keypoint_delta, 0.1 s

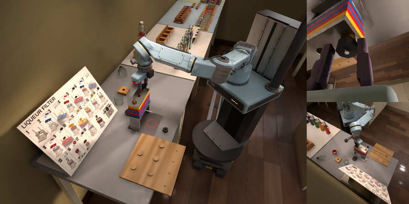R -32 632 793, 0 100 1, 61 -1 79, 35. Base. Camera 1689, 1 69 72, 100 -1 0

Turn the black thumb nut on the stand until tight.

R501498501497501493502501509 B500500500
